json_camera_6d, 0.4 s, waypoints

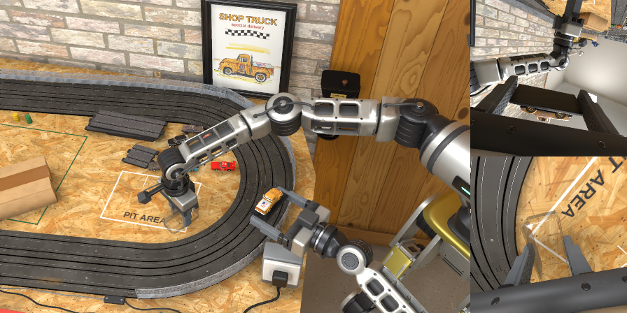R -144 158 1288, 1 67 74, -66 -55 51, 43. L 74 109 1058, -80 -44 41, -60 59 -54, 89. Camera 1083, 0 -67 -74
{"right": {"position": [-0.144, 0.158, 1.288], "rotation": [-0.754, 0.493, -0.434, -0.657, -0.554, 0.511], "gripper": 0.043}, "left": {"position": [0.074, 0.109, 1.058], "rotation": [0.004, 0.674, 0.738, -0.601, 0.592, -0.537], "gripper": 0.089}}

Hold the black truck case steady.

{"right": {"position": [-0.144, 0.165, 1.294], "rotation": [-0.754, 0.490, -0.437, -0.657, -0.555, 0.511], "gripper": 0.060}, "left": {"position": [0.074, 0.109, 1.058], "rotation": [0.004, 0.674, 0.739, -0.600, 0.592, -0.537], "gripper": 0.080}}
